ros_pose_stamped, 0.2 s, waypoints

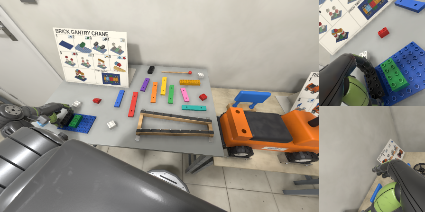R 434 -273 1278, 73 49 -49, 53 -85 -5, 96, tips 15 -12 123, 21 106 124, 4 106 125, -13 107 122, -28 104 102. L 187 574 825, 0 1 -100, -97 -24 0, 58, tips 15 -10 124, 23 -83 125, 7 -83 125, -10 -43 56, -22 -42 51. Base. Head 23 54. Camera 86 24 1363, 54 23 -81, 39 -92 0
right_pose: {position: {x: 0.4336, y: -0.2727, z: 1.2777}, orientation: {x: -0.832, y: -0.227, z: -0.481, w: 0.161}}
right_gripper: {position: 0.0960}
right_thumb: {thumb_x: 0.0149, thumb_y: -0.0120, thumb_z: 0.1231}
right_index: {index_x: 0.0211, index_y: 0.1056, index_z: 0.1242}
right_middle: {middle_x: 0.0039, middle_y: 0.1063, middle_z: 0.1253}
right_ring: {ring_x: -0.0125, ring_y: 0.1067, ring_z: 0.1216}
right_little: {little_x: -0.0282, little_y: 0.1044, little_z: 0.1022}
left_pose: {position: {x: 0.1868, y: 0.5743, z: 0.8247}, orientation: {x: -0.787, y: 0.617, z: 0.001, w: 0.002}}
left_gripper: {position: 0.0575}
left_thumb: {thumb_x: 0.0146, thumb_y: -0.0104, thumb_z: 0.1242}
left_index: {index_x: 0.0234, index_y: -0.0829, index_z: 0.1249}
left_middle: {middle_x: 0.0066, middle_y: -0.0830, middle_z: 0.1248}
left_ring: {ring_x: -0.0100, ring_y: -0.0427, ring_z: 0.0559}
left_little: {little_x: -0.0220, little_y: -0.0416, little_z: 0.0507}
base: {forward: 0.0000, left: 0.0000, turn_left: 0.000}
head: {pan: 0.398, tilt: 0.951}

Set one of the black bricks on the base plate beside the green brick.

right_pose: {position: {x: 0.4351, y: -0.2692, z: 1.2782}, orientation: {x: -0.832, y: -0.228, z: -0.480, w: 0.160}}
left_pose: {position: {x: 0.1869, y: 0.5743, z: 0.8281}, orientation: {x: -0.787, y: 0.617, z: 0.000, w: -0.004}}
left_gripper: {position: 0.0430}
left_thumb: {thumb_x: 0.0172, thumb_y: -0.0420, thumb_z: 0.1181}
left_index: {index_x: 0.0223, index_y: -0.0667, index_z: 0.1231}
left_middle: {middle_x: 0.0061, middle_y: -0.0677, middle_z: 0.1220}
left_ring: {ring_x: -0.0102, ring_y: -0.0429, ring_z: 0.0557}
left_little: {little_x: -0.0215, little_y: -0.0416, little_z: 0.0510}
base: {forward: 0.0000, left: 0.0002, turn_left: 0.000}
